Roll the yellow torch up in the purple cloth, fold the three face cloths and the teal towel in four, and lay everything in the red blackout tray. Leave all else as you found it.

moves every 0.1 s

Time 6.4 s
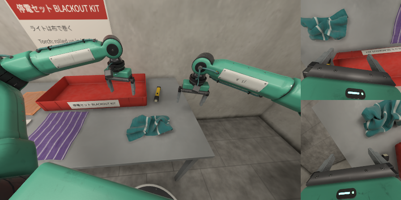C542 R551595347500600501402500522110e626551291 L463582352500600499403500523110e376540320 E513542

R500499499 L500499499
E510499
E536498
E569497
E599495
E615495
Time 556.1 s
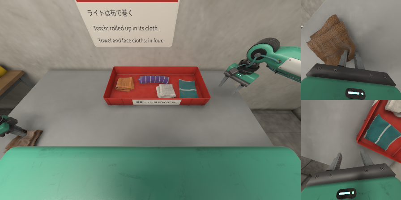C555 R602604338500600500443500582061e657548262 L308654294509599491430513570020e336557224 E500555

L499502500500500500495
L499502500500500500495
L500501499501500500495
L500502499501500501495
hold
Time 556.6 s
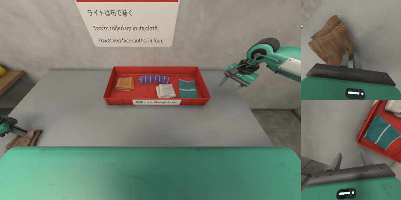C555 R602604338500600500443500582061e657548262 L308654294509599491430513570013e336557224 E500555

L499502499500500500496
hold
hold
hold
L501493498501500501497
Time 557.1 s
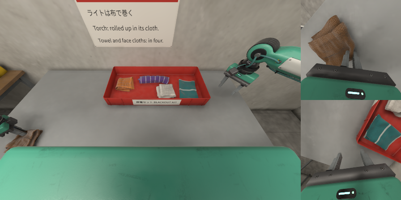C555 R602604338500600500443500582061e657548262 L308654294510599490430514570011e336557224 E500555

L503483497502500502497e502502484
L507471497502500502497e503504478
L510463497502501502497e504503476
L513460498502501502497e505502476
L515460500502502502500
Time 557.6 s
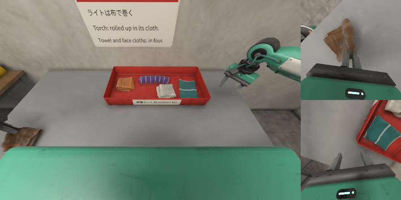C555 R603604338500600500443500582061e657548262 L312638293506600494430509571010e338558213 E500555

L517461502502503501500
L518463503502504501500
L521466506502506501500
L525469510501508501500
L528473514501510501500
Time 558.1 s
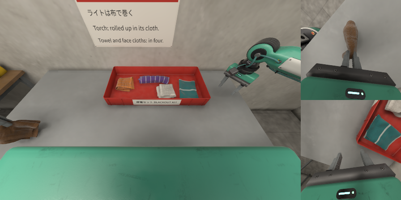C555 R603604338500600500443500582061e657548262 L322621296503600496437505577010e340558207 E500555

L530477516501512501500e498503508
L531480517501513501500
L531480518501513500500
L531480518501513500500
L532480518502513500500
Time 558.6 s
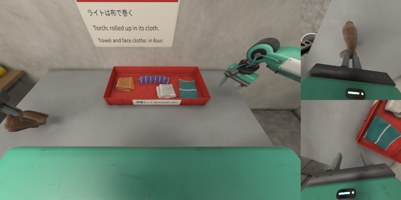C555 R603604338500600500443500582061e657548262 L339610306501600498458502591010e338558213 E500555

L532480517501513500500
L532480518501513500500
L531481518501513501500
L532482519501514501500
L533484519501514500500
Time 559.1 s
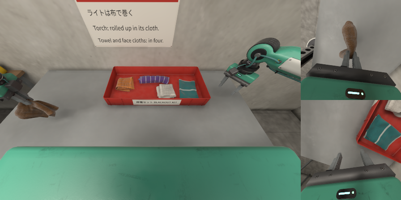C555 R603604338500600500443500582061e657548262 L356600316500600499481500598010e336556225 E500555

L533485520501514500500
L533488520500514500500
L534489521500515500500
L534490521500515500500
L533490521500514499500
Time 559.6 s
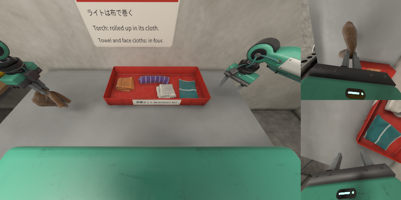C556 R603604338500600500443500582061e657548262 L373594327499600500507500600010e336554241 E500555

L533491521500515499500
L534491521501515500500e506492536
L534490521501515500500e508490537
L534490521500515500500e509489537
L533491520500514500500e511493538
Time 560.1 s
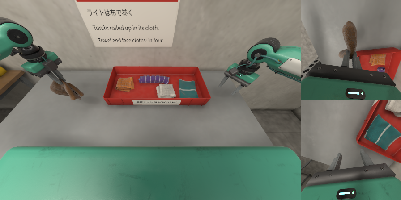C556 R603604337500600500443500582061e657548261 L391590339500600500533500594010e339549260 E500555

L534491521500514500500e512492537
L534492521500515500500
L534494521500516500500
L534497521500516500500
L534500521500516501500
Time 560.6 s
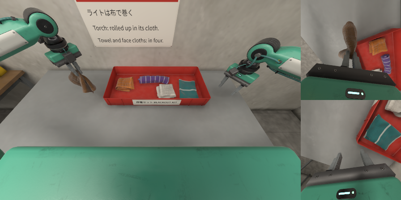C556 R602604337500600500443500582061e657548261 L409587350499600499557501582010e347546279 E500555

L533501521499516501500
L533502521499517501500
L533504521499517501500e524497534
L532508520500516501500e525497532
L528516517499514501500e523502528
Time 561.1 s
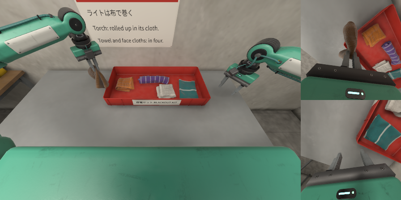C556 R602604337500600500443500582061e657548261 L426591362497600498579504562010e359544297 E500555

L523525513499512502500e521506524
L516529508499509502500
L509529504499506502500
L505524502499504502500
L503517501499503501500
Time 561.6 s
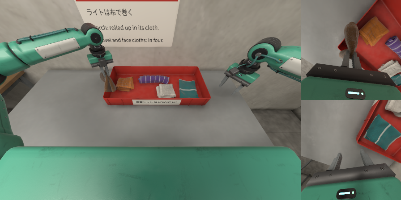C556 R602603337500600500443500582061e657548261 L433604365493600496586509551010e366548305 E500555

L502508500
hold
hold
hold
hold
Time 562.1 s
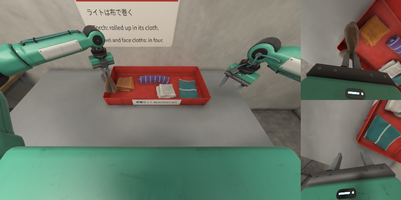C556 R602603337500600500443500582061e657548261 L433606365493600496586509550010e367549306 E500555

hold
L500500500
hold
L500500499
hold
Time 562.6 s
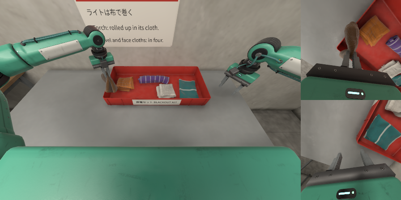C556 R602603337500600500443500582061e657548261 L434606366493600496586509550010e367549306 E500555

hold
hold
hold
hold
hold
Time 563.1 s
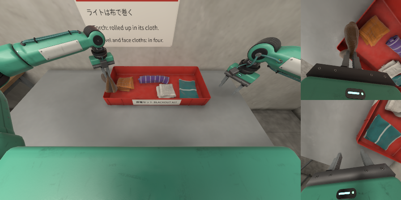C556 R602603337500600500443500582061e657548261 L433606366493600496586509550010e367549306 E500555

hold
hold
hold
hold
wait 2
L504504498
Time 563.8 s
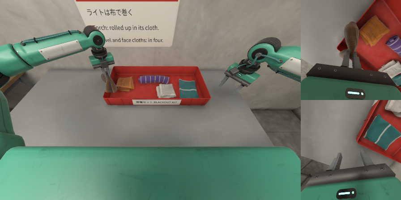C556 R602603337500600500443500582061e657548261 L434606366493600496586509550010e367549306 E500555

L508510497500501501500
L512517496
L515521495499500501500
L518522495499500501500
L519521496499500502500
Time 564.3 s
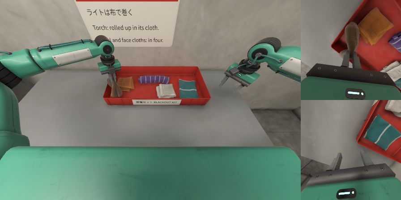C556 R602603337500600500443500582061e657548261 L441616364491599494586511550010e371553310 E500555

L521519497e517505514
L522516498499500502500
L525511499499500502500
L527508499499499502500
L528504501500498501500
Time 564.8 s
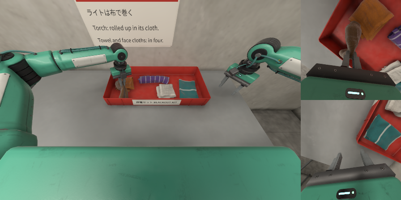C556 R602604337500600500443500582061e657548261 L454624363487599492585515551010e382556318 E500555

L528502501500498500500
L529501501500498500500
L528501502500497501500
L528501505500497501500
L527501507499496501500e529499513
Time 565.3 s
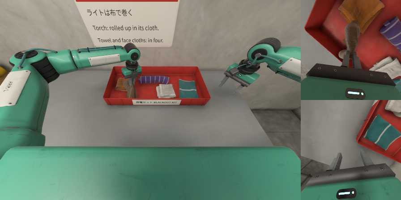C556 R602604337500600500443500582061e656548261 L470625366486599491582516555010e394558325 E500555

Re499500503 L524500508499495501500
L521499508500495500500
L516499506500496500500
L511501504500497500500
L506499502
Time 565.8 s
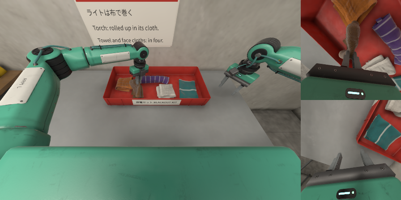C556 R602604337500600500443500582061e656548261 L479625369486599489578517561010e406558329 E500555

L501499500
hold
hold
hold
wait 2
L501503502499499501500
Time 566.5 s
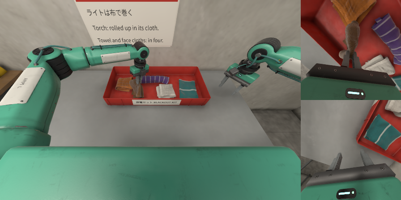C556 R602604337500600500443500582061e656548261 L479625369486599490578517561010e406558329 E500555

L504507505499498502500
L508511508498497502500
L509512510498496502500
L509514511498496502500
L509515511499496502500
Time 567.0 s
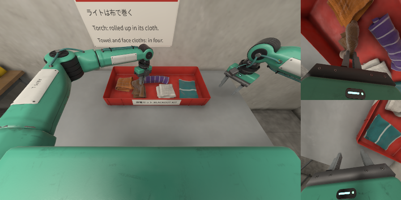C556 R602604337500600500443500582061e656548261 L484632375484597485573522564010e415561331 E500555

L509516510499496501500
L510516510500497501500
L510516510500497501500
L509516509
L508517508500498500500
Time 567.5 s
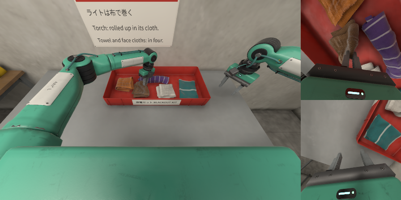C556 R602604337500600500443500582061e656548261 L489640380483597483570524568010e426567332 E500555

L508518507
L507518506501499500500
L505516504
L504513502501500499500
L502508501
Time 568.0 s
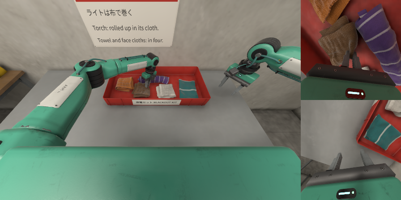C556 R602604337500600500443500582061e656548261 L493649383484597484569523569010e433573332 E500555

L501504500
hold
hold
hold
L503499498501499500500
L506499498501499499500
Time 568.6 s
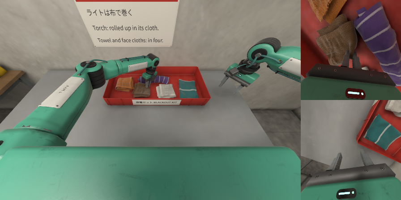C556 R602604337500600500443500582061e656548261 L494650383484597484569522569010e434574332 E500555

L509499497501500499500
L508499497501500499500
L505499497
L501499499
hold
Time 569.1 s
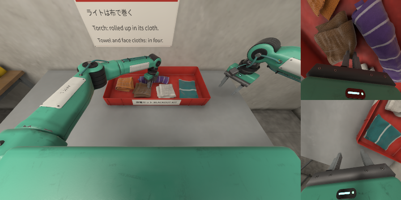C556 R602604337500600500443500582061e656548261 L497650383485598485569521569010e436574332 E500555

L499499499
hold
L499499499500500500538
L499498499501500499500e503497502
L500497499502500498500
L499495500502500498500
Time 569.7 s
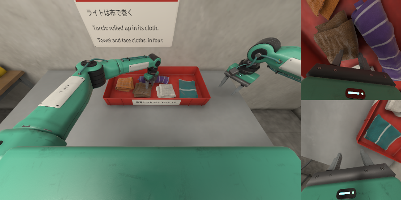C556 R602604337500600500443500582061e656548261 L497650383487598487569519570048e435573332 E500555

L499496499501500498500
L500497499501500499500
hold
hold
hold
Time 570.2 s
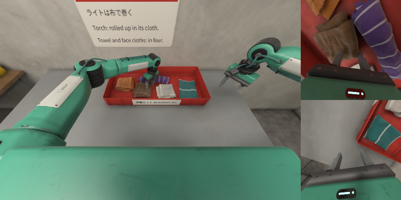C556 R602604337500600500443500582061e656548261 L497649383487598488570518570048e434572332 E500555

L498490499501500499512
L498479498503500497500
L497467497504499496500
L495461495504498496500
L492459493504497496500e476479500
